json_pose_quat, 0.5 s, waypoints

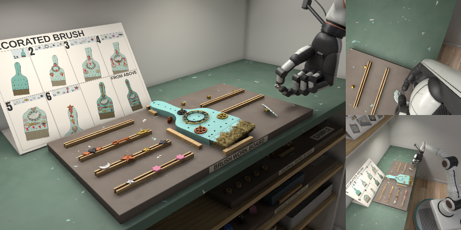R 323 -585 886, 64 57 -52, -23 -51 -83, 4, tips 25 48 155, 26 83 157, 9 64 89, -14 61 80, -31 59 72. Base. Camera 183 320 1205, 44 -80 -41, -89 -46 -4
{"arm": {"position": [0.323, -0.585, 0.886], "rotation": [0.419, -0.833, 0.263, -0.250], "gripper": 0.004, "thumb": [0.025, 0.048, 0.155], "index": [0.026, 0.083, 0.157], "middle": [0.009, 0.064, 0.089], "ring": [-0.014, 0.061, 0.080], "little": [-0.031, 0.059, 0.072]}, "base": [0.000, 0.000, 0.000]}

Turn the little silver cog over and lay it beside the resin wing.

{"arm": {"position": [0.315, -0.596, 0.891], "rotation": [0.461, -0.730, 0.411, -0.293], "gripper": 0.001, "thumb": [0.026, 0.056, 0.151], "index": [0.026, 0.076, 0.154]}}
